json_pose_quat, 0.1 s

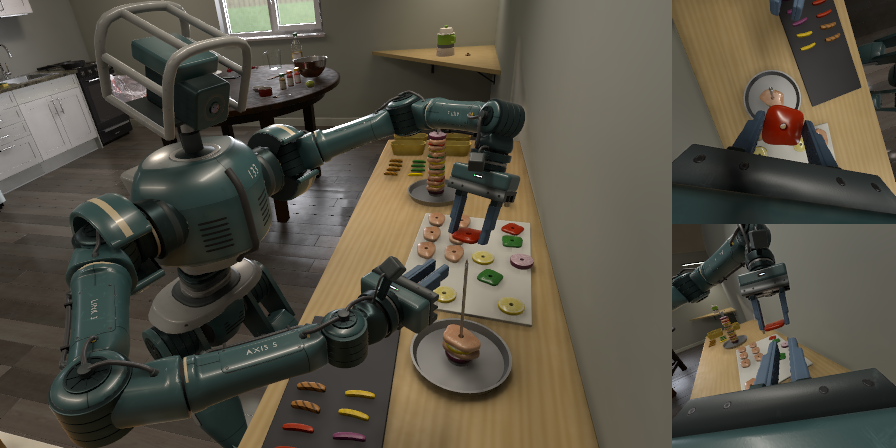R 527 59 283, 16 99 -3, 99 -16 -1, 14. L 525 204 276, -6 -37 -93, -98 17 0, 52. Base. Camera 764 -464 704, -56 67 -50, 80 60 -9
{"right": {"position": [0.527, 0.059, 0.283], "rotation": [0.452, -0.549, -0.465, -0.527], "gripper": 0.014}, "left": {"position": [0.525, 0.204, 0.276], "rotation": [0.146, 0.631, -0.752, 0.123], "gripper": 0.052}, "base": [0.000, 0.000, 0.000]}

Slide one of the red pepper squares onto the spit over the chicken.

{"left": {"position": [0.528, 0.196, 0.275]}}
